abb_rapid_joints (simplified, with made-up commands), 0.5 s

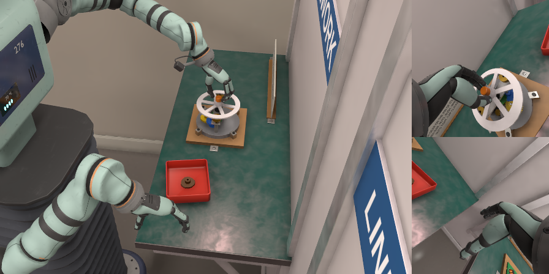R joints 17 14 -22 125 49 -118 58, 408 -114 163, 0 0 -100, 96 26 0, 81, tips 13 -10 103, 18 89 104, 3 90 105. L joints 6 71 -19 110 67 -56 40, 425 391 124, 0 0 -100, -99 16 0, 24, tips 13 -21 104, 20 -58 105, 5 -57 106. Torso joints 334. Base. Camera 614 -592 928, -16 70 -70, 97 23 1
T_ROB_R: MoveAbsJ [16.9,13.7,-21.9,125.5,48.9,-118.1,58.5], v10, fine, tool0;
T_ROB_R: g_MoveTo 80.6;
T_ROB_R: Set_thumb [12.7,-10.4,103.3];
T_ROB_R: Set_index [17.8,89.0,104.3];
T_ROB_R: Set_middle [3.4,89.6,105.3];
T_ROB_L: MoveAbsJ [5.8,71.4,-19.0,110.4,66.8,-55.9,39.7], v10, fine, tool0;
T_ROB_L: g_MoveTo 23.9;
T_ROB_L: Set_thumb [12.8,-21.1,104.3];
T_ROB_L: Set_index [19.6,-57.9,105.1];
T_ROB_L: Set_middle [5.5,-57.3,105.5];
Set_torso [333.9];
Set_base [0.0,0.0,0.0];

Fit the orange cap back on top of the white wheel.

T_ROB_R: Set_thumb [12.6,-10.3,103.3];
T_ROB_R: Set_middle [3.4,89.5,105.3];
T_ROB_L: MoveAbsJ [5.8,71.3,-19.0,110.3,66.7,-55.8,39.7], v10, fine, tool0;
T_ROB_L: g_MoveTo 13.0;
T_ROB_L: Set_thumb [12.9,-27.0,104.3];
T_ROB_L: Set_index [19.6,-52.3,105.2];
T_ROB_L: Set_middle [5.5,-51.3,105.5];
Set_base [0.1,0.0,0.0];
